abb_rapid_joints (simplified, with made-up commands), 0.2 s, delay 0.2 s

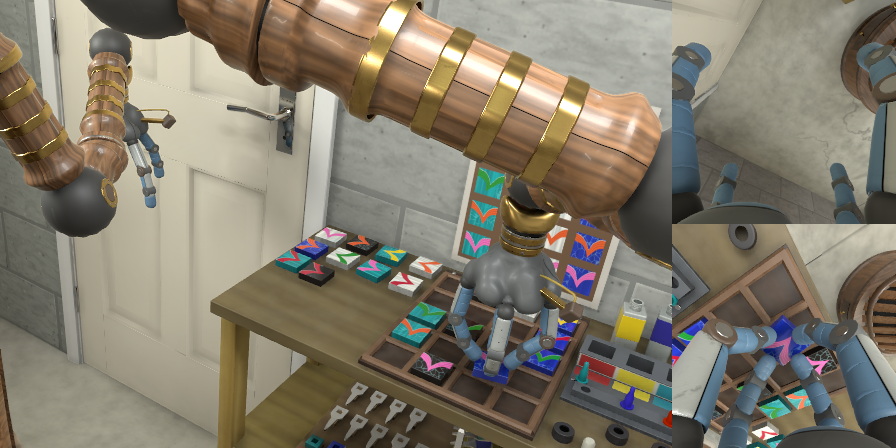R joints 77 79 -115 112 70 -72 -70, 539 -437 871, 0 0 -100, -35 94 0, 31, tips 0 -26 178, 27 -1 179, 0 25 179, -27 0 179. L joints -40 24 79 113 -26 -116 41, 519 434 854, 0 0 -100, 0 -100 0, 195, tips 0 110 179, 110 0 179, 0 -110 179, -110 0 179. Torso joints 422. Base. Camera -280 -710 1461, 73 52 -44, 61 -78 10
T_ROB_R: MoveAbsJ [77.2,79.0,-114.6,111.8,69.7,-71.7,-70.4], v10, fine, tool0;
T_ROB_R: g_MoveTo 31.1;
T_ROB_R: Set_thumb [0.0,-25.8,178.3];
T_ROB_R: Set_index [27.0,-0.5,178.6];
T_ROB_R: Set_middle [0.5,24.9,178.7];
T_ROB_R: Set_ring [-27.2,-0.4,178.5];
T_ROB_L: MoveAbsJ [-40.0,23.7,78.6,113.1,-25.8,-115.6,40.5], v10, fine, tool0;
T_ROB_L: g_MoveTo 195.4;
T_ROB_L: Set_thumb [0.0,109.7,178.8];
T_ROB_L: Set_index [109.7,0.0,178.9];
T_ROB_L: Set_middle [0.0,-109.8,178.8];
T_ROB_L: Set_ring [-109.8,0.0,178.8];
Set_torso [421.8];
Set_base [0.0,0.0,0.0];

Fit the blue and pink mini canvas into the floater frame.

T_ROB_R: MoveAbsJ [81.7,77.4,-115.3,108.3,68.7,-70.9,-64.8], v100, fine, tool0;
T_ROB_R: g_MoveTo 16.5;
T_ROB_R: Set_thumb [0.0,-15.8,173.3];
T_ROB_R: Set_index [11.0,-0.4,170.6];
T_ROB_R: Set_middle [0.4,8.9,169.8];
T_ROB_R: Set_ring [-11.3,0.5,170.6];
T_ROB_L: MoveAbsJ [-39.9,23.7,78.6,113.0,-25.8,-115.5,40.5], v10, fine, tool0;
Set_base [0.1,0.1,0.0];
